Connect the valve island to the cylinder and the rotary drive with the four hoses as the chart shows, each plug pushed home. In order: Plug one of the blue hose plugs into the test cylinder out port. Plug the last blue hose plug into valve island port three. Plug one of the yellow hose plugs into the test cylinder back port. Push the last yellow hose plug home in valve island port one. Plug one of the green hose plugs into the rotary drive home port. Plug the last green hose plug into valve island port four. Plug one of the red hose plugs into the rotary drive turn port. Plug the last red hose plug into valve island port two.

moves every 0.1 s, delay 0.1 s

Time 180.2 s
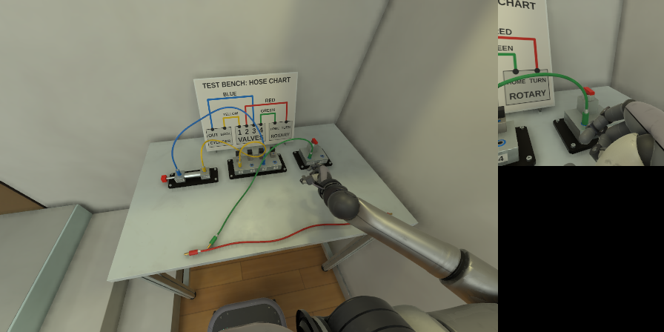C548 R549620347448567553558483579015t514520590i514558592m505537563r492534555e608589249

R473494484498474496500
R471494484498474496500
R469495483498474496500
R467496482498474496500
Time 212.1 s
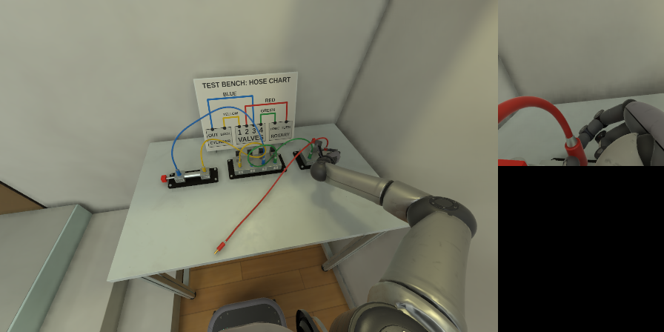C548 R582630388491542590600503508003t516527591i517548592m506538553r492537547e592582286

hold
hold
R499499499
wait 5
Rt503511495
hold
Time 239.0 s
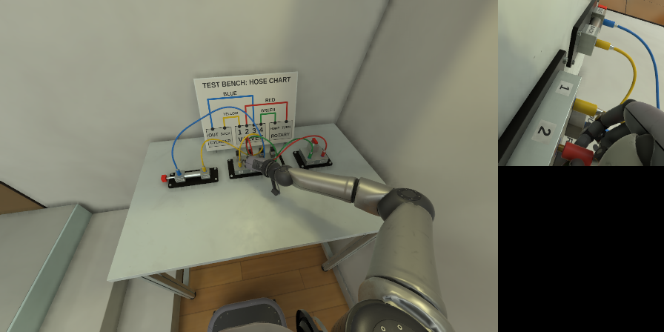C548 R504633375494553585402481506001t511528590i516547592m505537553r492537547e583586295

R503519500499500502500
R503517500499500503500
R501509500499500500500
R498502500498500495500
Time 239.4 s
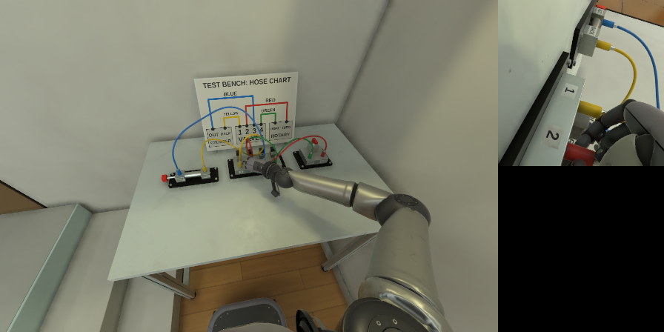C548 R504635376493552585403477505001t509529589i515548592m505537553r492537548e584590294

R498499500498500492500
R498499500499500493500
hold
R499500499
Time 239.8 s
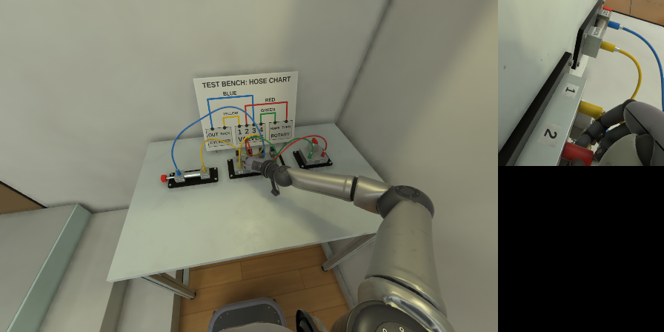C548 R503634375496554584401484506001t510528590i515547592m505537553r492536547e583585295

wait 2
R499499499
R499498499t507523485i505478483
Rt506517490i504485489m500500502r500499502
Rt504504498i500499497m500500505r500499504
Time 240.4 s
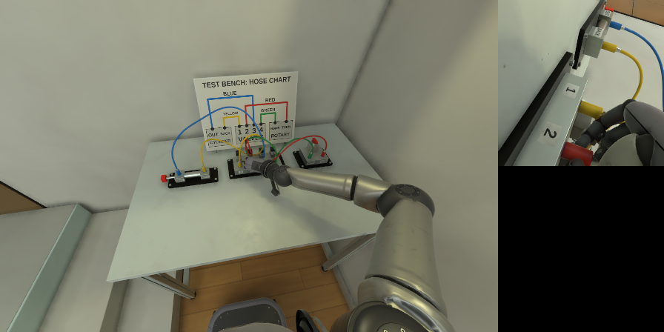C548 R503634374496554584401485506001t511528590i515547592m505537553r492536547e582584296

R499498499t503494501i499510499m500501506r500497506
Rt503491502i499511500m500499507r500498507
Rt503491502i499511500r500499507
Rt502493500i499505501r500500506
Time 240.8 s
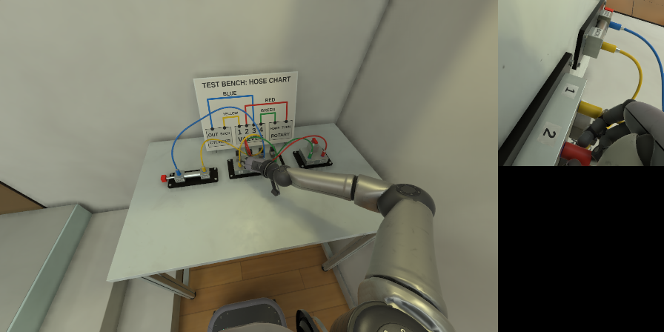C548 R503634374496554584401485506009t513524591i515554591m506538559r492533552e582584296

Rr500501505
Rt501497499
hold
R499499500r499501501
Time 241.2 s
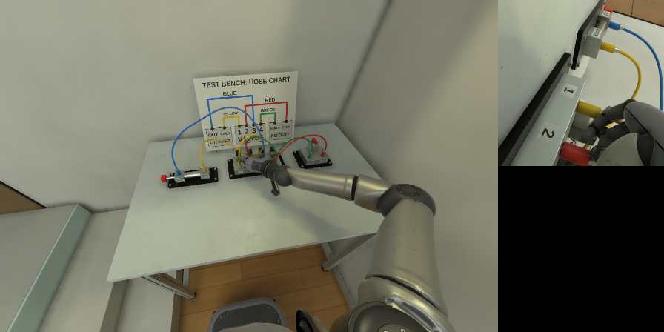C548 R503634374496554584401484506017t515518590i514559592m506536562r492533557e582584296

R499497496t500500499i500499500
R499495491t500501500r499501500
R500489480t500502500
R502484469499501500500t499502501
